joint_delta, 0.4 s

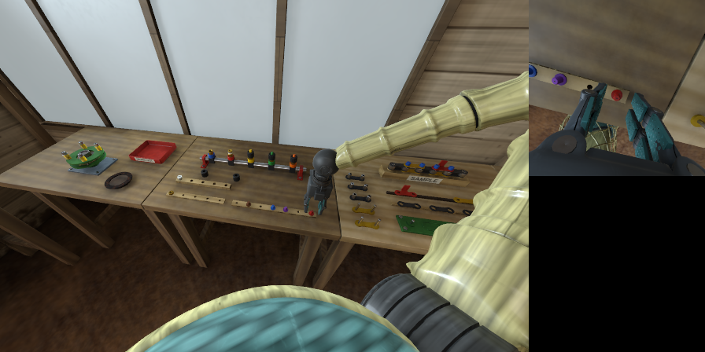R joints 155 60 1 135 92 52 85, 479 -393 59, 0 0 -100, -54 -84 0, 44. Torso joints 663. Head -22 43. Camera 127 -32 666, 67 -28 -69, -38 -93 0

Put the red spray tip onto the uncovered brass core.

R472500505496478487513500
